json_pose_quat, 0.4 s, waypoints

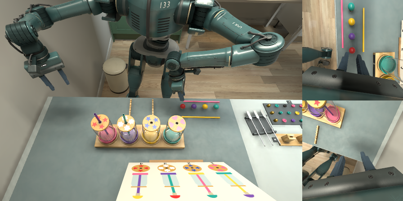R 482 -288 234, 12 13 -98, 71 -70 0, 48. L 322 219 106, 10 36 -93, 99 0 11, 24. Base. Camera 770 156 726, -52 -11 -84, -24 97 2
{"right": {"position": [0.482, -0.288, 0.234], "rotation": [0.036, -0.919, -0.383, -0.082], "gripper": 0.048}, "left": {"position": [0.322, 0.219, 0.106], "rotation": [0.090, -0.686, -0.702, -0.168], "gripper": 0.024}, "base": [0.000, 0.000, 0.000]}

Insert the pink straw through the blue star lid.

{"left": {"position": [0.286, 0.260, 0.064], "rotation": [0.101, -0.620, -0.773, -0.084]}}
